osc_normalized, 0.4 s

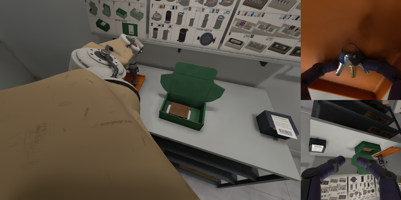R 428 -249 1087, 12 70 -70, -95 29 13, 20, tips 0 -18 146, 0 18 147. L 217 738 787, 0 3 -100, 31 95 3, 40, tips 0 27 130, 0 -29 130. Base. Head 66 50. Camera 51 72 1387, 26 59 -77, 91 -41 0

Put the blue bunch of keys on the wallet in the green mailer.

[-0.001, 0.000, 0.001, 0.000, 0.000, 0.000, 0.68, 0.000, 0.000, 0.000, 0.000, 0.000, 0.000, -0.002, 0.000, 0.101, 0.000, 0.000, 0.000, 0.61, 0.000, 0.000, 0.000, 0.000, 0.000, 0.000, 0.000, 0.000, 0.000, 0.000, 0.000]
